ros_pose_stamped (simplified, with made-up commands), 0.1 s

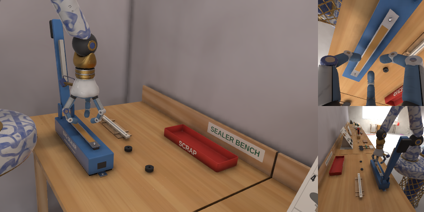R 381 14 111, 0 0 -100, 100 1 0, 46, tips 0 -33 136, 26 15 132, -26 15 132. Base. Camera 57 -813 490, 57 75 -33, 81 -57 9
pose: {position: {x: 0.3814, y: 0.0142, z: 0.1111}, orientation: {x: 0.703, y: 0.712, z: 0.001, w: 0.003}}
gripper: {position: 0.0462}
thumb: {thumb_x: 0.0000, thumb_y: -0.0332, thumb_z: 0.1355}
index: {index_x: 0.0259, index_y: 0.0153, index_z: 0.1321}
middle: {middle_x: -0.0261, middle_y: 0.0149, middle_z: 0.1322}
base: {forward: 0.0000, left: 0.0000, turn_left: 0.000}

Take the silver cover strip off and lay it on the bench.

pose: {position: {x: 0.3807, y: 0.0148, z: 0.1089}, orientation: {x: 0.709, y: 0.705, z: 0.000, w: 0.003}}
gripper: {position: 0.0470}
thumb: {thumb_x: 0.0000, thumb_y: -0.0312, thumb_z: 0.1335}
index: {index_x: 0.0271, index_y: 0.0153, index_z: 0.1321}
middle: {middle_x: -0.0273, middle_y: 0.0162, middle_z: 0.1326}
base: {forward: -0.0002, left: 0.0002, turn_left: 0.000}
